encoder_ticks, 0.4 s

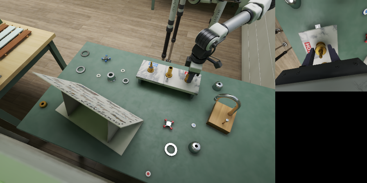R joints -65 108 96 100 73 81 -130, 738 136 111, 1 0 -100, 99 14 1, 44. Torso joints 591. Base. Camera 1284 115 719, -48 -24 -84, -44 90 0
1305,3275,3141,3182,2883,2968,565,44,591,0,0,2048

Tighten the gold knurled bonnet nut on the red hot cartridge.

1306,3287,3152,3182,2871,2956,317,4,592,0,0,2048
